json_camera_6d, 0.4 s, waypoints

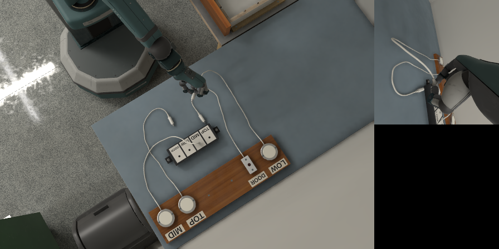R 26 -105 1332, 1 59 80, 94 26 -21, 2, tips 18 35 106, 18 58 107, 6 45 63. Camera 1394, 0 -16 -99
{"arm": {"position": [0.026, -0.105, 1.332], "rotation": [0.334, -0.762, 0.555, 0.943, 0.261, -0.209], "gripper": 0.002, "thumb": [0.018, 0.035, 0.106], "index": [0.018, 0.058, 0.107], "middle": [0.006, 0.045, 0.063]}}

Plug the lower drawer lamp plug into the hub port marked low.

{"arm": {"position": [0.063, -0.028, 1.295], "rotation": [0.662, -0.708, 0.248, 0.735, 0.547, -0.400], "gripper": 0.000, "thumb": [0.019, 0.041, 0.103], "index": [0.019, 0.053, 0.105], "middle": [0.006, 0.045, 0.063]}}
